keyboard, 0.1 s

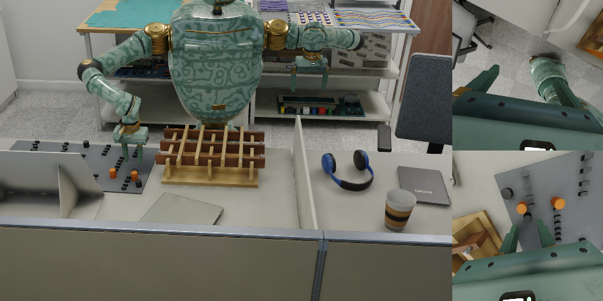R -317 930 1456, -1 100 1, -100 -1 9, 38. L 324 773 1733, 0 100 0, -99 0 -13, 110. Base. Camera 1007, 1 52 85, 100 -1 0

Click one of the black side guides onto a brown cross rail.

R> f12 w1
